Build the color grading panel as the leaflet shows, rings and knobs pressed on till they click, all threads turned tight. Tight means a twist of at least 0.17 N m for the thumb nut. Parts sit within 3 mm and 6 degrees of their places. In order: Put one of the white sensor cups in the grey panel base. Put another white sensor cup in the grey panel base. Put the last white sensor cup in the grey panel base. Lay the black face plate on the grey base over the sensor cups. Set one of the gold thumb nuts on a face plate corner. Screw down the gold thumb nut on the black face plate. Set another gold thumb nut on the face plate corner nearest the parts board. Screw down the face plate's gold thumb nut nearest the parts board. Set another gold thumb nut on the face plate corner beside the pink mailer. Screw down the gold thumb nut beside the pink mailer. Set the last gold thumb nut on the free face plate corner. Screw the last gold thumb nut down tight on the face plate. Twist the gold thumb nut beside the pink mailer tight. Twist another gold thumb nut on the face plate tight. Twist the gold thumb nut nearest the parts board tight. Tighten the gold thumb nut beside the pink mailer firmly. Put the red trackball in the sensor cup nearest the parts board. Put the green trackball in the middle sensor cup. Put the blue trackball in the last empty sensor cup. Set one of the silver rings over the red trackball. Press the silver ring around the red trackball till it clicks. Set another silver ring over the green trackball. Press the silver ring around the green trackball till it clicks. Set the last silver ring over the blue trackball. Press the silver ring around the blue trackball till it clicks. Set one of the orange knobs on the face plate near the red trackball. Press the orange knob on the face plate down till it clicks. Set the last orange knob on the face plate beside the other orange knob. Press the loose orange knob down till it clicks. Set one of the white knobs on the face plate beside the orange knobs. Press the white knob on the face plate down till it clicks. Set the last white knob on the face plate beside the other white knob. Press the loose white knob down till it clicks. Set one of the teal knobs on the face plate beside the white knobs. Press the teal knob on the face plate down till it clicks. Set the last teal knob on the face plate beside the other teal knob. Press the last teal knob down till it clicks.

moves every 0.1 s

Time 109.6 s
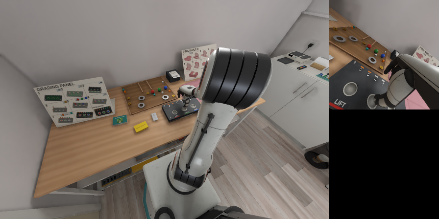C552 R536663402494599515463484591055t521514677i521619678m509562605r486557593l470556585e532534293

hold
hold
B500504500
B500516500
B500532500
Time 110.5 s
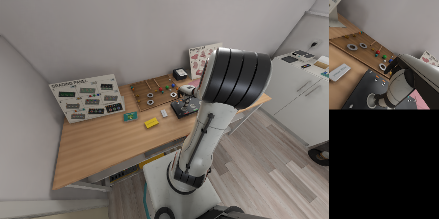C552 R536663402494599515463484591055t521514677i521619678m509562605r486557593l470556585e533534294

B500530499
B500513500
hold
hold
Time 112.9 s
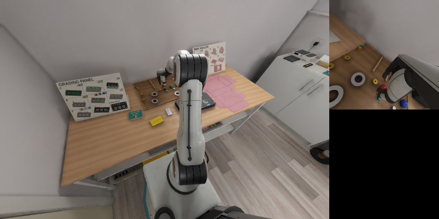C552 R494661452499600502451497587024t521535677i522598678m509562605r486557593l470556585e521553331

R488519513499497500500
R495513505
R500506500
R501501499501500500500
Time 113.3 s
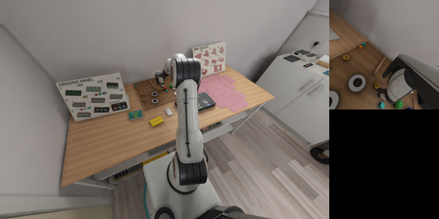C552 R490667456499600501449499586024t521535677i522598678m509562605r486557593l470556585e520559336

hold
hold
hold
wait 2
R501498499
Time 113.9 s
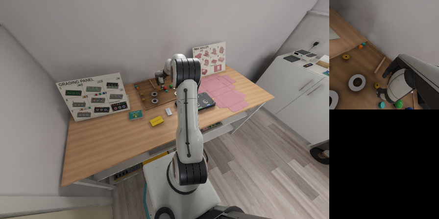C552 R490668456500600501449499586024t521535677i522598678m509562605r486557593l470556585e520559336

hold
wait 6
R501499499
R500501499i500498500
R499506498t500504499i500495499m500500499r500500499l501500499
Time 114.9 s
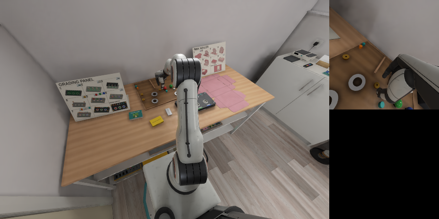C552 R490668456500600501449499586023t521535677i522597678m509562605r486557593l470556585e520559336

R498511497t500501500i500497500m500500501r500500501l501500500
R499516497t500501500i500498500m500500501r500500501
R499516498500499501500t500503500i500495499m500500498r500500498l500500498
R499514498t500499500i500499500m500500501r499500500l500500501
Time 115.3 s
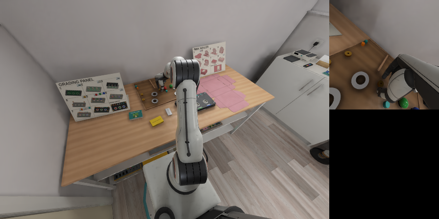C552 R490675455499600501448499585017t522538676i522593678m509562604r486557593l470556583e519561338

R500508499501500500500t500503499i500496499m500500499r500500499l500500499
Rt500501500i500501500m500500502r500500501l500500501
Rt500502500i500498500m500501500
Rt500504500i500497500m500500497r500500497l500501497
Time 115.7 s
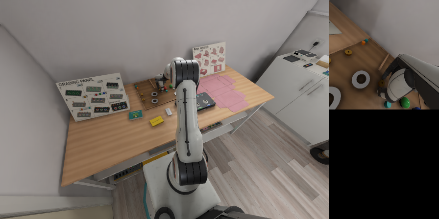C552 R490676455499600501448498585017t521539676i522592678m509562605r486557593l470556584e519561339

Rm500499495r500500496l501501496
Rt500504499i500496499m500500495r500500496
Rt500504499i500497499m500500495r500500496l501501497
Rm500500496r500500496l500501497
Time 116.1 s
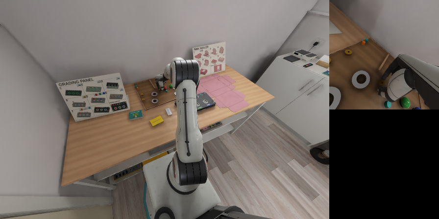C552 R490676455499600501448498585011t522543676i522587677m509562598r486557587l470557579e519562339

Rt500502500m500500496r500501496l500501497
Rm500501497l500500498
Rr499502498
Rt500502500
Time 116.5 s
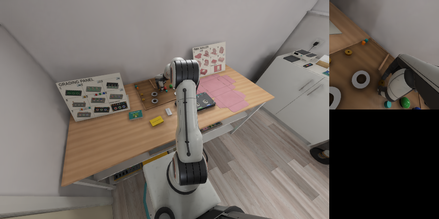C552 R490676455499600501448498585011t521543676i522587677m509563594r486559584l469557576e519561339

Ri500499500
hold
Rt500503500i500498500
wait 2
Rt500504499i500497499
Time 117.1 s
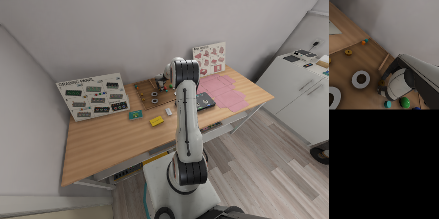C552 R490676455499600501448499585010t521543676i522587677m509563594r486559584l469557576e519561339

hold
Ri500497500
hold
hold
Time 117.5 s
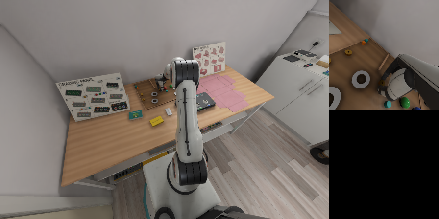C552 R490676455499600501448498585009t521544676i522587678m509563594r486559584l469557576e519561339

Rt500502500i500498500
Rt500501500i500500499
Rt500499500i500501500
Rt500498500i500502500
Rt500497500i500502500
R500499499t500496500i500503500
Rt500491500i499508500m500500503r500499503l500499502
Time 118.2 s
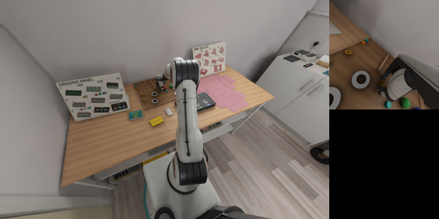C552 R490676455499600501448498585013t521542676i522590678m509563594r486559584l469557576e519561339

Rt500490500m500501505r500498506l501498504
Rt500492500m499502505r500499507l501498504
Rt500495501i500502500m499500503r500500506l501499504
Rt500499501m500500503r500500503
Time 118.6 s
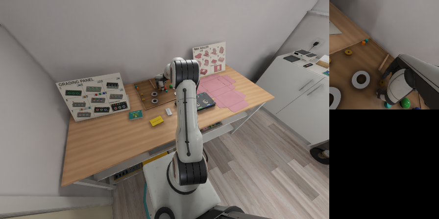C552 R490676455499600501448498585027t521532676i522597678m509564599r486557591l470555582e519561339

Rt500502500m500498506r500500502l500500503
R501498499t500506499i500496499m500499502r500500499l500501500
R501495499m500499497r500500496l501501497
R501489500
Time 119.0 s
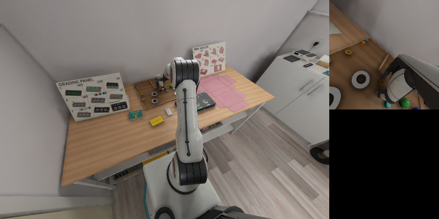C552 R490676455499600501448498585020t521537676i522595677m509562602r486557591l469556582e519561338

R501482500i500498500m500500495r500500496l501501496
R502480501t500498501i499503501m500500505r500500504l500500504
R503484501t500502500i500499500m500500504r500500503l500500503
R503491501t500498501i499503501r500500503
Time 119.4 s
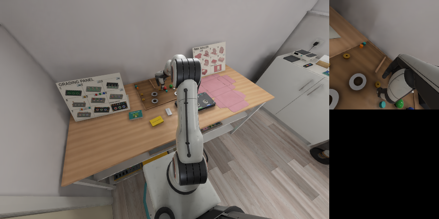C552 R491669455499600502448498585020t521537676i522596678m509561603r486557592l470556583e520559336

Rm500501503r500500502l500500502
hold
hold
hold
hold
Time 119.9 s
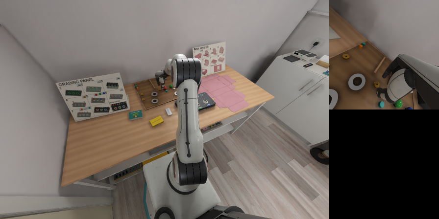C552 R491668456499600502448498585023t521535677i521598678m509562605r486557594l469556585e520559336

R499503498t500503500i500498500
R497508497t501506499i501494499m500500498r500500498l501500498
R496514497t500503500i500496500m499500500r500499500l501500500
R497516498t500503499i500496499m499500500r500500499l501500500
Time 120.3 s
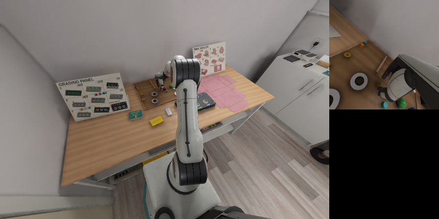C552 R490672455499600501448498585017t522539677i522594678m509562604r486557593l470556584e520560337

R499515499t500499500i499500500m500500501r500500501
R500510499t500499500m500500501
R500505499
hold
Rt500502500i500497500
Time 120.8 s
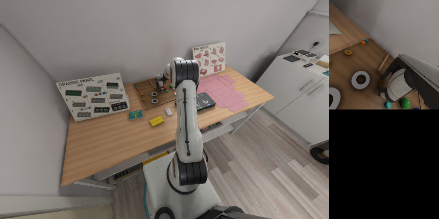C552 R490676455499600501448498585017t522539676i521594678m509562605r486557594l470556584e519562339

Rt500507500i501492500
Rt500511500i501488500
Rt500508500i500495500
Rt500502499i500496498m500500499r500500499l500500499
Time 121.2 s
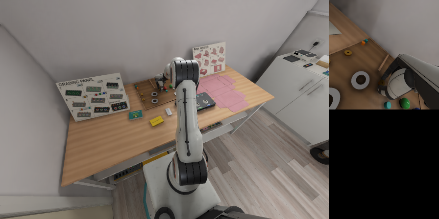C552 R490676455499600502448498585008t521545677i522587679m509562605r486557594l470556584e519562339

Rt501503499i501495498m500499495r500500496l500500496
Rt500505498i501493498r500500496
Rm500500495r500500496l501501496
Rm500500495r500500496l501501497
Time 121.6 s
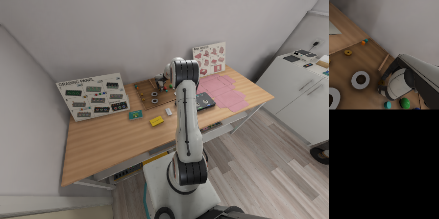C552 R490676455499600501448498585008t521545676i522586678m509562600r486557589l470556580e519562339

Rr500501496l500501497
Rm500500496l500501497
Rm500501497r499502498
hold
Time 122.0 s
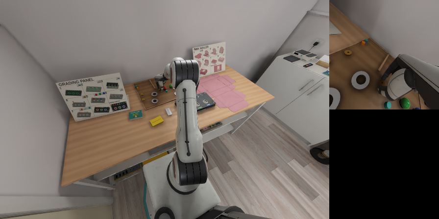C552 R490676455499600502448498586008t521545676i522586678m509562595r486558585l470558576e519562339

R500499498
hold
hold
hold
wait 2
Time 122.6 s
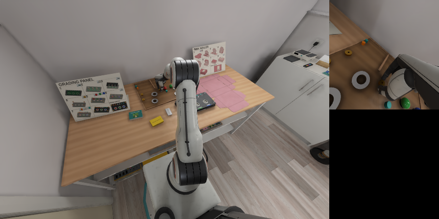C552 R490676455499600502448498585008t521545676i522586678m509563595r486559585l469558576e519561339

R501493499
R501486497
R504474493t502506499r500501499
R509466487
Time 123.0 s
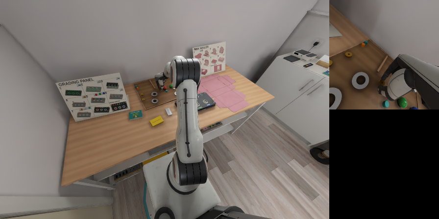C552 R490671453499600502448498585008t521545676i522586678m509563595r486559584l469558576e520558336

R517464478
R523470469
R527479462
R529488459
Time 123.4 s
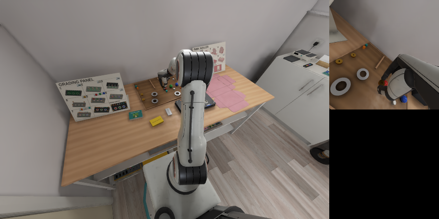C552 R499658442499600503448497586008t522545676i522586678m509563595r486559584l469558576e524547323

R531494457
R532497457
R531499457
R531500457
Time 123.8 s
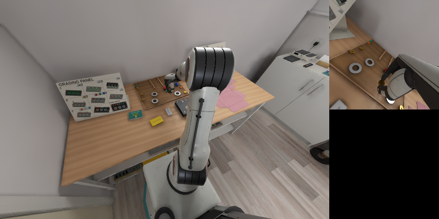C552 R512657423499600503448497586008t522545676i522586678m509563595r486559584l469558576e528539309

R531500457
R531500457
R531500457
R531500457
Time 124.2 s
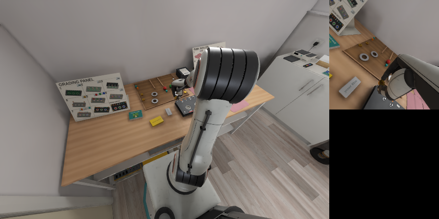C552 R526657405499600503448497586008t522545676i522586678m509563595r486559584l469558576e530534295

R531502457
R531504457
R527508462
R523511468
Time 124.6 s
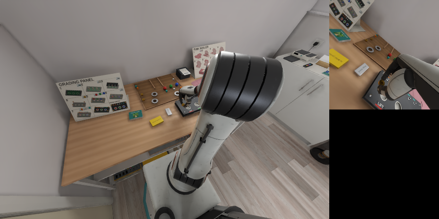C552 R538658388499600503448497586008t522545676i522586678m509563595r486559584l469558576e530532285

R515512479
R508510490
R503507496
hold
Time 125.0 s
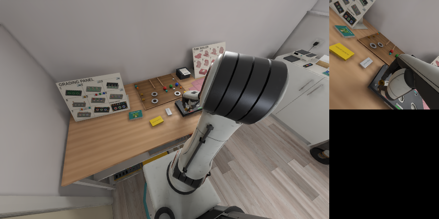C552 R543663382499600502448498585008t522545676i522586678m509563595r486559584l469558576e531532285

hold
hold
hold
hold
R499500500
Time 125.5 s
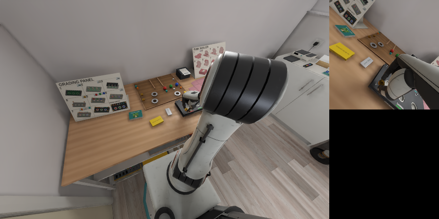C552 R543663382500600501448499585008t522545676i522586678m509563595r486559584l469558576e531532285

hold
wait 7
R500501499
R498502498
R497503497
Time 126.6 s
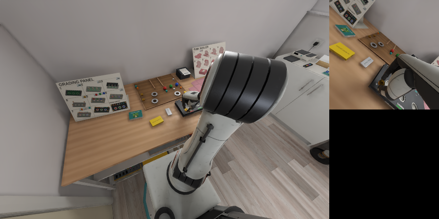C552 R542664382500600501448499585008t522545676i522586678m509563595r486559584l469558576e531532285

R497503497t500506499i501495499
R497503497
R497502497
R497502498
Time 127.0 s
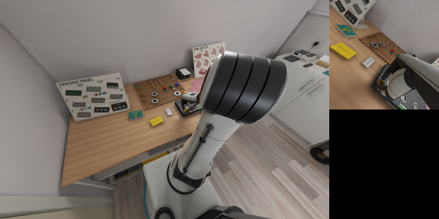C552 R541665380500600501448499585008t521545677i522587678m509563595r486559584l469558576e530532285

R499502500
R500502501
R500502501
R500502500
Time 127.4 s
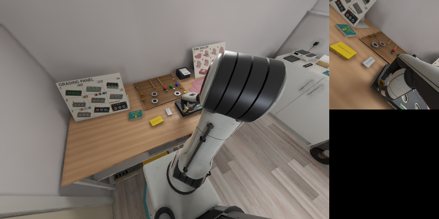C552 R541666381500600501448499585008t521545677i522587678m509563595r486559584l469558576e531532286

R500503500
R500503500
R500504499
R500503499
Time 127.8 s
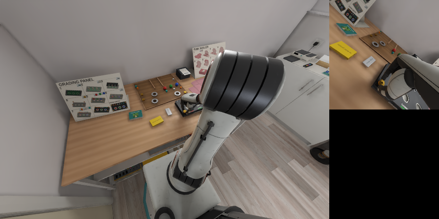C552 R541668381500600501448499585008t521545677i522587678m509563595r486559584l469558576e531533287

hold
R500500500
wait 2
Rt500503499i500497499
Rt500501500i500499500
Rt500499500i500501500
Rt500498500i500502500
Rt500498500i500502500
Rt500497500i499503500
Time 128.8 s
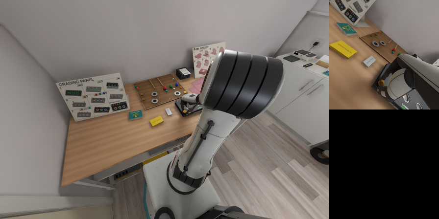C552 R541668381500600501448499585012t521542677i523589679m509563594r486559584l469558576e532533288

Rt500493500i499508500m500500503r500499503l500499502
Rt500493500i499509500r500498506l500500504
Rm500500503r500499507l500500504
Rm500500503r500499506l500500504
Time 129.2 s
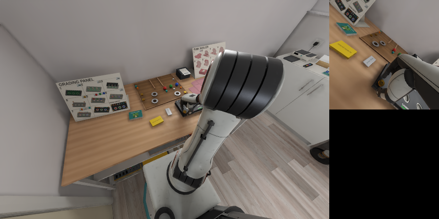C552 R541668381500600501448499585024t521535677i522598679m509563598r486557591l469557580e532533288

Rm500500503r500500503
Ri500499500m500500503r500500502
Rm499500503l501499501
R499502499499500500500m499500503l501499501
R497502493m500500503l501499501
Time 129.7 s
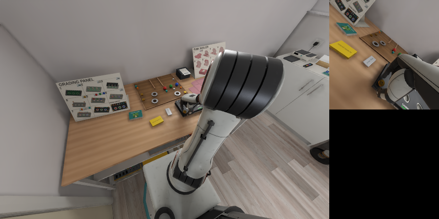C552 R541669381499600501448499586024t521535677i522598679m509562602r486557594l469556583e532533288

R493501481m500500503l500499502
R501500482
R521500502
R525500523l501500500
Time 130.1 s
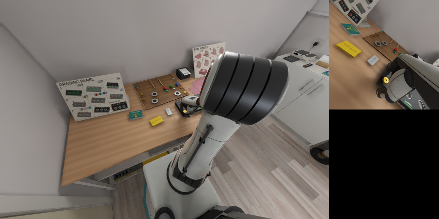C552 R543669377499600501448499585026t521535677i522602679m509562605r486557594l469555585e532532286

R509500534i499495499
R482500524i499497499
R465500501500500499500
R470499478
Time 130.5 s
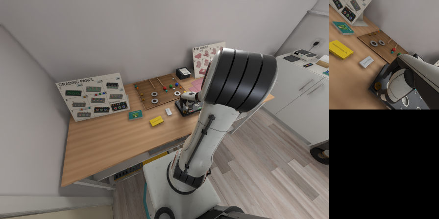C552 R539669385500600500448500585028t516530677i521597678m509562605r486557594l470555584e532533290

R492500466t506506500
R518500476t503504499i500501500
R535499501t500501499
R530500522
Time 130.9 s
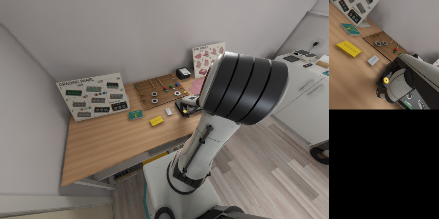C552 R542669377499600501448499585025t522536676i522602679m509562605r486557594l470555584e532532286

R509501534
R481500525
R464499501
R471499478
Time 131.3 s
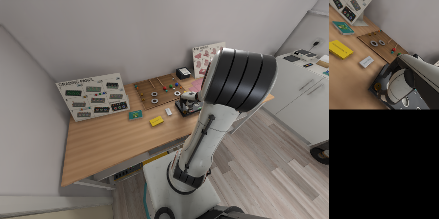C552 R539669385500600499448501585029t515530676i521598678m509562605r486557594l470555584e532533290

R492500466t507506500
R518499476
R535500500t501501500
R530500522
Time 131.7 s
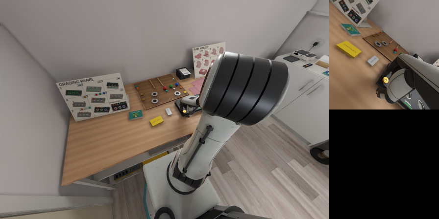C552 R540669376500600501448499585025t522536676i522601678m509562605r486557594l470555584e531532286

R509501534t499500500i499495499
R482500525
R465499500
R470499478
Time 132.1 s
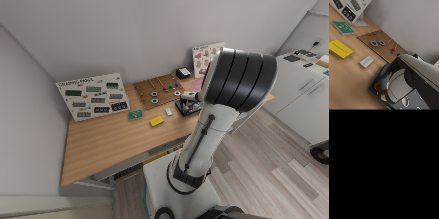C552 R539669384500600499448501585028t515530677i521597678m509562605r486557594l470555584e532533290

R492499466t507506500
R518499476
R534500501t501501500
R529501523
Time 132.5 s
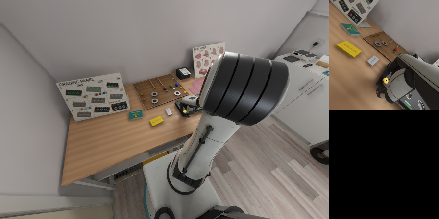C552 R542669377499600501448499585025t522536677i521602678m509562605r486557594l470555584e532532286

R509501534
R482500525
R465499501
R470499478
